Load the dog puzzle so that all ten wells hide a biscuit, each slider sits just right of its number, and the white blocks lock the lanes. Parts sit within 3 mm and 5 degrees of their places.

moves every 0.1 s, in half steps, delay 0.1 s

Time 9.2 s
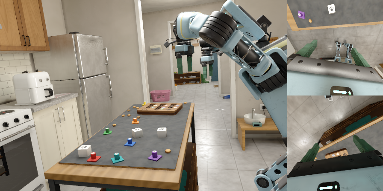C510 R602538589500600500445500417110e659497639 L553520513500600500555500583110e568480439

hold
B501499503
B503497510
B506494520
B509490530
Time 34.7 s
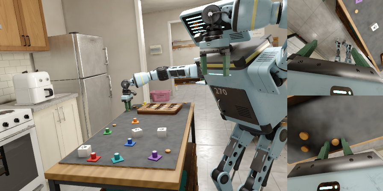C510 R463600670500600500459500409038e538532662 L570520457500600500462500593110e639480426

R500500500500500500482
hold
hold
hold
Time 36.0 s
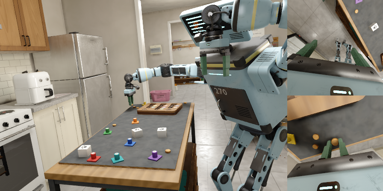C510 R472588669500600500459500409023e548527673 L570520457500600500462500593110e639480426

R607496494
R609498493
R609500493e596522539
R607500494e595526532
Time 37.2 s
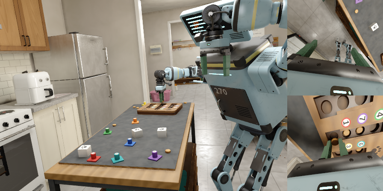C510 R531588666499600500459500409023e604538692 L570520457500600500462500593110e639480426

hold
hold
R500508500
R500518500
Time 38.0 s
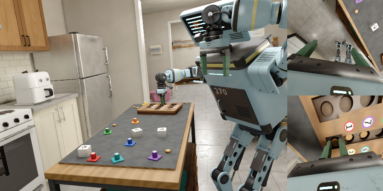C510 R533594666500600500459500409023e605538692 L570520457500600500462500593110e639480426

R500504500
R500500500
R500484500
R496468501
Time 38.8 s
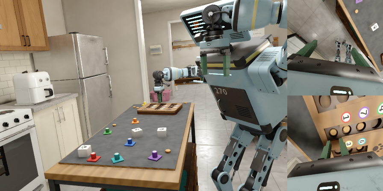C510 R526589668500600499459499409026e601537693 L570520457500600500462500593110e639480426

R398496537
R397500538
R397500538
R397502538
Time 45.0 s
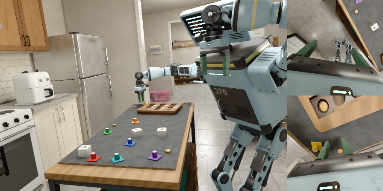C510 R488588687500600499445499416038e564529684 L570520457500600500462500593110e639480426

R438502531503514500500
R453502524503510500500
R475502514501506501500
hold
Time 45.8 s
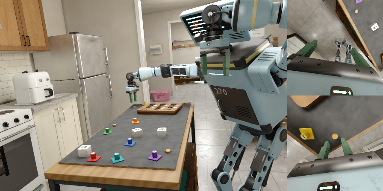C510 R473589694500600500437500423038e546528671 L570520457500600500462500593110e639480426

R501548501
R500548500
R500536500
R500522500
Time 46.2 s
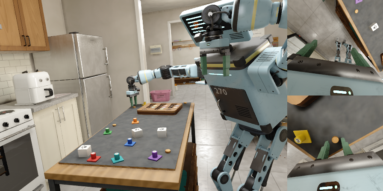C510 R473598695500600500436500423038e545531670 L570520457500600500462500593110e639480426

hold
hold
hold
R500500500500500500483
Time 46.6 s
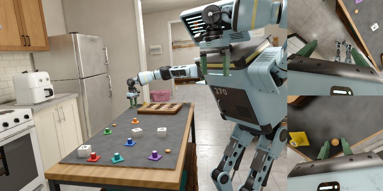C510 R473600695500600500436500423038e545532670 L570520457500600500462500593110e639480426

hold
hold
hold
R500496500
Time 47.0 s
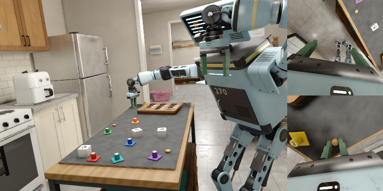C510 R473600695500600500436500423023e545532670 L570520457500600500462500593110e639480426

R500488500
R503474497500498500500e509482508
R508456491500496500500
R521448482500494500500
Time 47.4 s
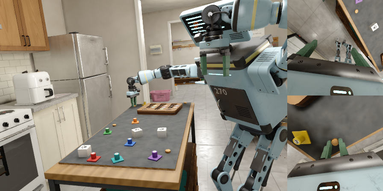C510 R474596694500600500437500422023e546530670 L570520457500600500462500593110e639480426

R537456469500492500500
R548464460500490500500
R559476449500488500500
R571488438499486499500
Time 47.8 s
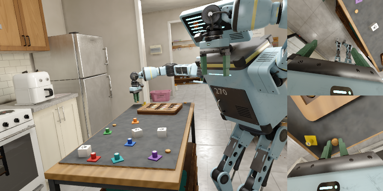C510 R482587687499600500443500418023e557528679 L570520457500600500462500593110e639480426

R576496432499486499500
R578500430499486499500
R573504435499486499500
R566508442499488499500e548516514
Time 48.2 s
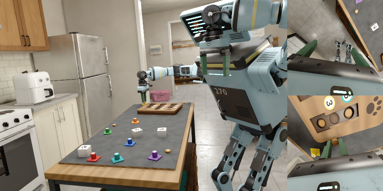C510 R496586675499600501450500413023e572531687 L570520457500600500462500593110e639480426

R551512457499490499500e533514510
R532516470499490499500e520508506
R518514484
hold
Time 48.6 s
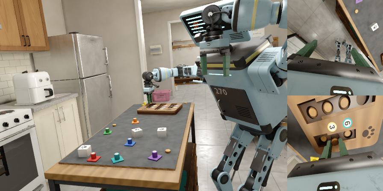C510 R508589664500600500458500409023e580534690 L570520457500600500462500593110e639480426

hold
hold
R500508500
R501518499499500499500
R501526499
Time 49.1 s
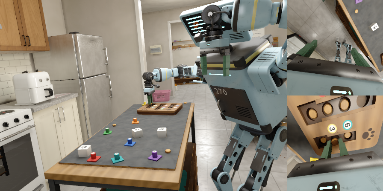C510 R508590664500600500458500409023e581534690 L570520457500600500462500593110e639480426

R500528500
R500522500
R500512500500500500506
R500504500
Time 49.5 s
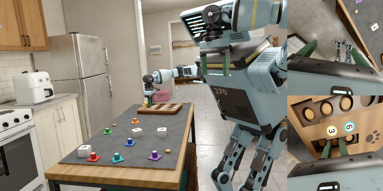C510 R508595664501600500458500409023e580534690 L570520457500600500462500593110e639480426

hold
hold
R500498500
R500484500
R499470499499502501500
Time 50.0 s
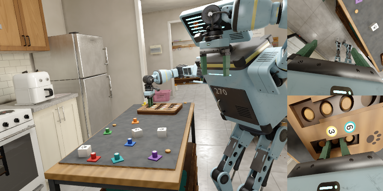C510 R508596664501600500458500409029e580534690 L570520457500600500462500593110e639480426

R493470499500514500500
R486480500500530500500
R476488499500546500500
R469490500500558500509
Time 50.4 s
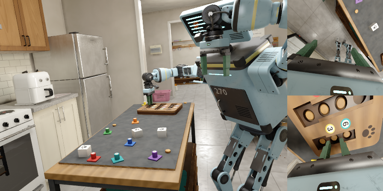C510 R507590664500600499449499414029e579533690 L570520457500600500462500593110e639480426

R465494499500562500500
R462496499500564500500
R462498499500564500500
R462498499503564500500
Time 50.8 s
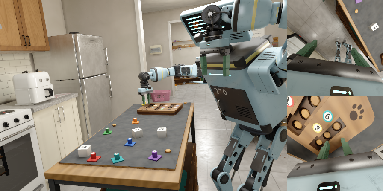C510 R499589664500600499416500445038e573531687 L570520457500600500462500593110e639480426

R463498500503564500500
R465498499500564500500
R463500497499564501500
R462500499501564501500
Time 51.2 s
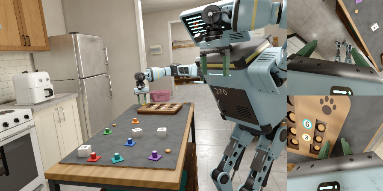C510 R491588664501600500400501490038e565529684 L570520457500600500462500593110e639480426

R462500499501564501500
R465500499501564501500e467490482
R467498499500564500500e469488483
R470498499500562500500e472490483
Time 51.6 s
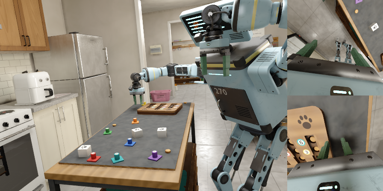C510 R483588663500600500407500538038e558528680 L570520457500600500462500593110e639480426

R476500499501552501500e479494487
R483498500501538501500
R492500500500522500500
hold
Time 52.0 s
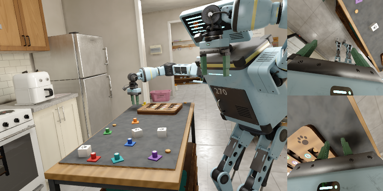C510 R478588663500600500429500570038e553526677 L570520457500600500462500593110e639480426

R500500500
hold
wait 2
B502502501
B507508505
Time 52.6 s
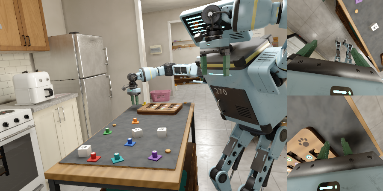C510 R478588663500600500431500572038e553526677 L570520457500600500462500593110e639480426

B513515511
B520523516
B525529520
B528532523
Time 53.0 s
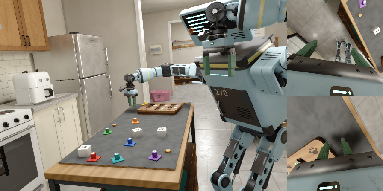C510 R471588648500600500428500570038e547526667 L570520445500600500459500591110e641480419

B529532523
B527530522
B524527519
B518521515
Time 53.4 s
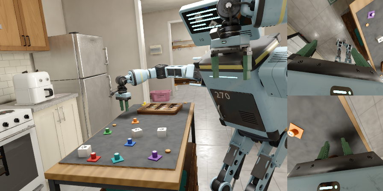C510 R459588618500600500424500565038e534526643 L572520423500600500453500588110e644480402

B512513509
B505506504
R500502506499500501500 B506505504
B513511510
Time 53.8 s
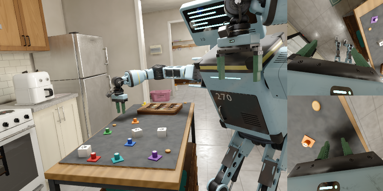C510 R456588607500600500422500563038e529526631 L573520415500600500450500587110e647480394

B523520517
B531527522
B536531524
R500500500 B536532524
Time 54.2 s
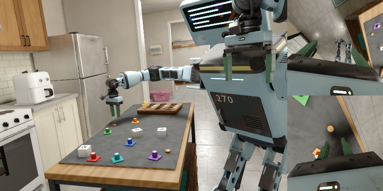C510 R447588585500600500419500558038e521526616 L575520399500600500446500584110e649480384

B533529523
B527523519
B518516513
B509508506
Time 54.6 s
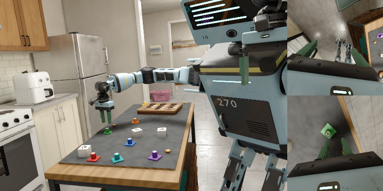C510 R439588558500600500416500554038e509526590 L577520380500600500441500581110e652480367

B506505504
B514509509
B526518517
B537526523
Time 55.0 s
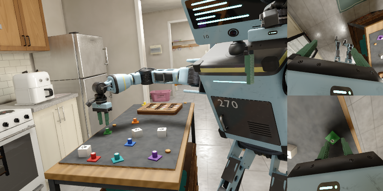C510 R436588550500600499415500552038e505527582 L579519375500600499439500580110e653480362

B543531526
B544531527
B539527524
B530521519
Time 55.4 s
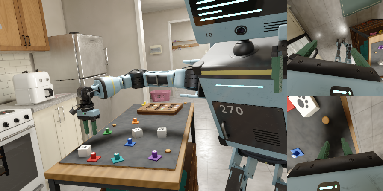C510 R425588510500600500410500544038e493526553 L581520347500600500433500574110e657480345

B518513512
hold
hold
hold
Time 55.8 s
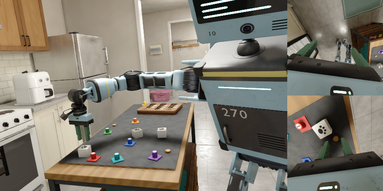C510 R422588496500600500409500542038e487526537 L583521338500600501431500572110e659480336

hold
hold
hold
hold
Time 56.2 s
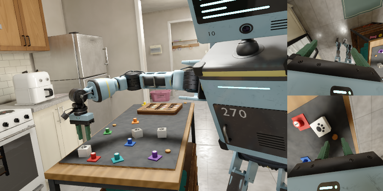C510 R422588497500600500409500542038e487526538 L583520339500600500431500572110e659480336

hold
hold
hold
R503518503
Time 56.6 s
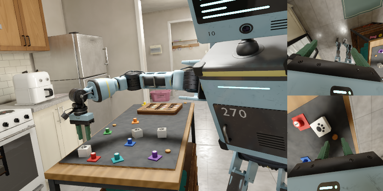C510 R422588497500600500409500542038e487526538 L583520339500600500431500572110e659480336

R506538506
R504550504
R503550500
R501536499
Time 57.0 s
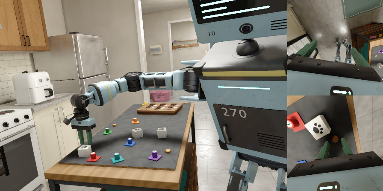C510 R423596498500600500409500542038e488528538 L583520339500600500431500572110e659480336

R500520500500500500482
R499508499
hold
hold
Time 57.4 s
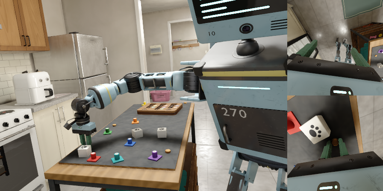C510 R423600498500600500409500542023e487529537 L583520339500600500431500572110e659480336

hold
R499492501
R500482503500502500500
R506464508500512500500
R514450520500526500500
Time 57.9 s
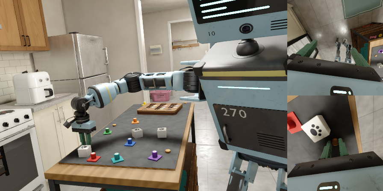C510 R423598498500600500410500543023e487528537 L583520339500600500431500572110e659480336

R530448547500540500500
R545456571500550500500
R555474583500554500500
R557488588500554500500
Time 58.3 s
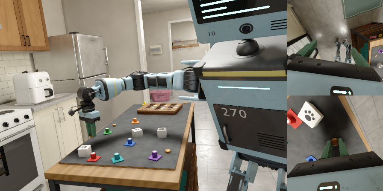C510 R431587509500600500428500569023e495529547 L583520339500600500431500572110e659480336

R558496589500556500500e574528562
R558498589500556500500e572532555
R554498582500554500500e568530545
R548498573501552499500
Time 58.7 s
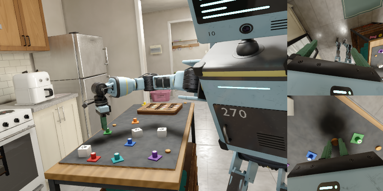C510 R443586528499600500462500592023e510535561 L583520339500600500431500572110e659480336

R537500556500544497500
R524500538500532500500
R513500518500518500500
R504500507
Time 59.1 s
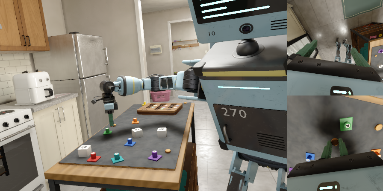C510 R450586539500600500488500599023e521538567 L583520339500600500431500572110e659480336

hold
hold
B499500499
B497498490
B492494473
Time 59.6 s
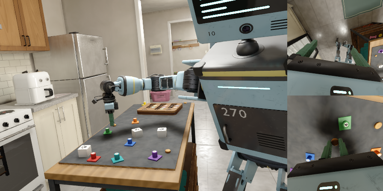C510 R450586540500600500491500600023e522538568 L583520339500600500431500572110e659480336

B487491455
B483489443
B482488440
B483489445
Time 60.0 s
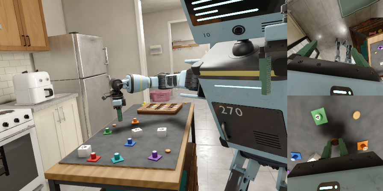C510 R460586559500600500501500600023e536538584 L573520347500600500438500578110e646480338

B487491456
B492495473
B497498487
B497496485
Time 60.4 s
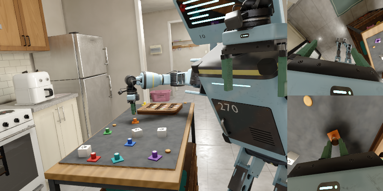C510 R480586591500600499516501599023e556538600 L558520363500600500451500587110e631480341

B494491469
B489487452
B486484442
B485484440
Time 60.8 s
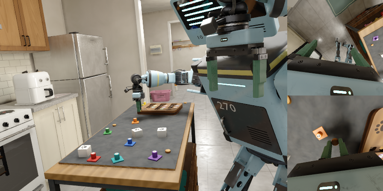C510 R491586605500600500525500597023e567538609 L549520372500600500459500591110e620480344

B487485446
B490489459
B495494477
hold
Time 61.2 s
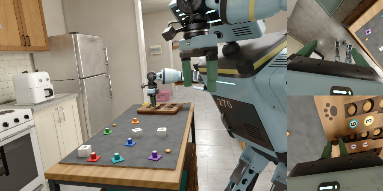C510 R516586633500600500540500592023e592538623 L537520393500600500474500596110e602480354

hold
hold
hold
hold
